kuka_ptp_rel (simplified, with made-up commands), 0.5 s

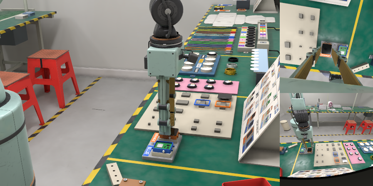R joints 71 34 133 0 13 19, 206 -524 868, 0 0 -100, -100 0 0, 51. Torso joints 113. Camera -788 -753 1371, 89 28 -37, 28 -96 -4

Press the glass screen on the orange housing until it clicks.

PTP_REL {A1 0.09, A2 0.09, A3 -0.51, A4 0.26, A5 0.55, A6 -0.33}
GRIP(26.2)
